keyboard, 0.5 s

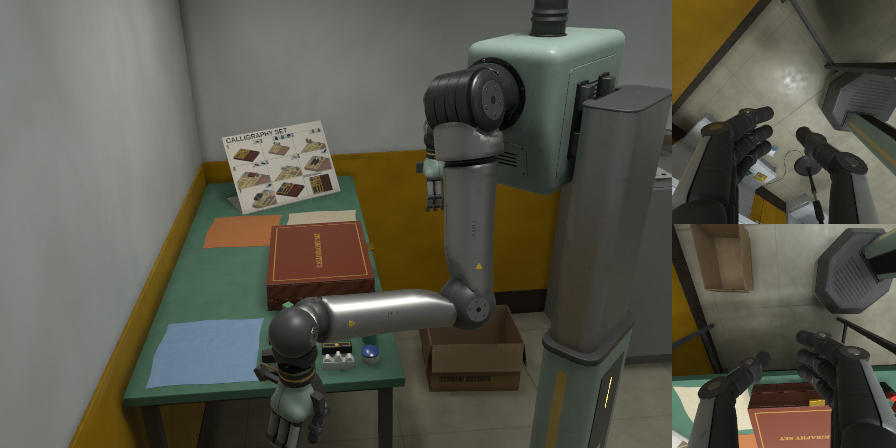R 271 679 1578, 0 100 0, 8 0 -100, 30, tips 0 -25 145, 23 23 147, 0 23 146, -23 23 146. L -85 756 724, 1 100 0, 66 0 75, 26, tips 0 23 145, 23 -21 147, 0 -21 147, -23 -21 147. Base. Camera 858, -2 42 91, 100 4 0

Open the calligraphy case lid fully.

R> a1 x1 L> a1 B -19 28 -9.1
